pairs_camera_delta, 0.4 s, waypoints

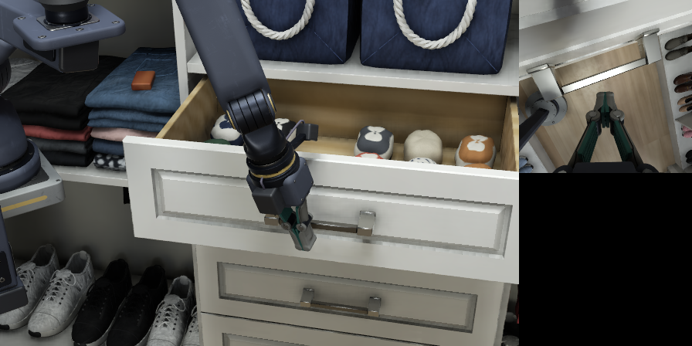R 63 92 1077, 32 75 58, 84 5 -54, 0. Camera 1486, -2 -87 -49

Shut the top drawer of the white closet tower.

position x=+9 y=-19 z=+31 rotation rx=+0.4 ry=+0.3 rz=+0.5
